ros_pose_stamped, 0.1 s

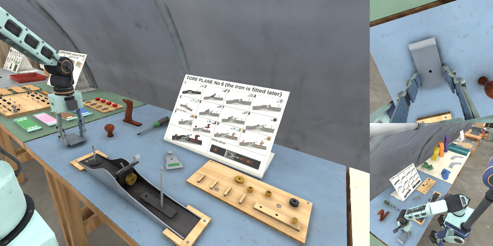R 357 395 26, 0 0 -100, 100 0 0, 59. Base. Camera 43 -379 423, 74 53 -41, 59 -80 4
pose: {position: {x: 0.3575, y: 0.3945, z: 0.0261}, orientation: {x: -0.708, y: -0.706, z: 0.000, w: 0.002}}
gripper: {position: 0.0591}
base: {forward: 0.0000, left: 0.0000, turn_left: 0.000}

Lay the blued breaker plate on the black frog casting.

pose: {position: {x: 0.3571, y: 0.3942, z: 0.0336}, orientation: {x: -0.708, y: -0.706, z: 0.002, w: -0.001}}
gripper: {position: 0.0496}
